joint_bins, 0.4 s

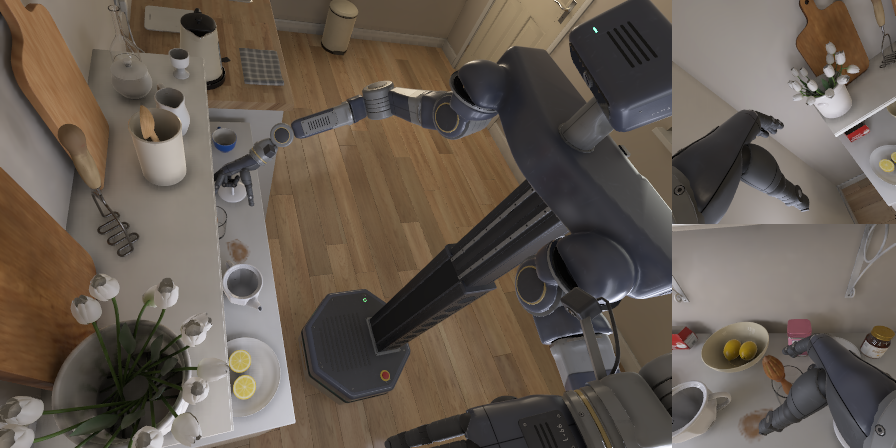R joints 70 54 -100 65 104 -24 -3, 576 -295 1028, 17 61 -77, 97 -24 2, 96, tips 15 -12 123, 23 101 126, 6 106 126, -10 40 66, -21 39 60. L joints 80 90 -31 106 84 -99 21, 415 367 1506, 26 0 -97, -97 0 -26, 96, tips 15 12 123, 21 -106 124, 4 -106 125, -13 -107 122, -28 -104 102. Torso joints 833. Camera 637 333 1930, -32 -47 -82, -94 22 25

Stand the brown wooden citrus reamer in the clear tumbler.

191 148 72 200 105 151 160 255 128 128 128 128 128 128 128 128 128 128 128 128 128 128 128 127 129 128 127 128 128 128 255 128 128 128 128 128 128 128 128 128 128 128 128 128 128 128 127
